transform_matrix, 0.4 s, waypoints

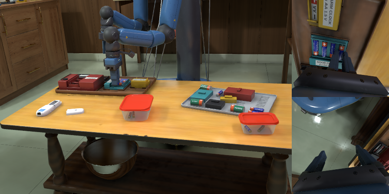R 389 -78 106, 11 5 -99, 12 99 6, 94. L 495 274 43, 1 -1 -100, 71 71 0, 16. Base. Camera 1022 1619 505, -42 -83 -36, -88 47 -6
right matrix: -0.986 0.124 0.108 0.389 0.130 0.990 0.048 -0.078 -0.101 0.061 -0.993 0.106; gripper: 0.094
left matrix: -0.708 0.706 0.008 0.495 0.706 0.708 -0.006 0.274 -0.010 0.002 -1.000 0.043; gripper: 0.016
base: 0.000 0.000 0.000

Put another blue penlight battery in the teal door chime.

right matrix: -0.986 0.124 0.108 0.389 0.129 0.990 0.048 -0.078 -0.101 0.061 -0.993 0.106
left matrix: -0.708 0.706 0.009 0.495 0.706 0.708 -0.006 0.274 -0.010 0.002 -1.000 0.056
